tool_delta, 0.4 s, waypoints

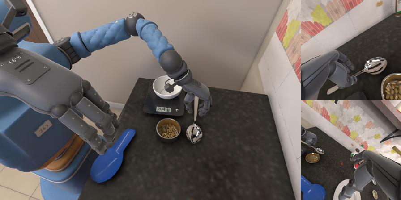R -132 221 164, 0 100 0, 94 0 -34, 96, tips 17 -13 122, 29 106 124, 6 107 125, -18 107 121. L 142 496 391, -2 99 -10, -98 0 18, 21, tips 16 -28 123, 25 -66 125, 6 -66 124, -14 -66 121. Camera 549, -5 74 68, 100 6 0

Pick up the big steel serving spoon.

R500500500500500500500 L502499498499500500499t500498500i500501500m500501500r500502500
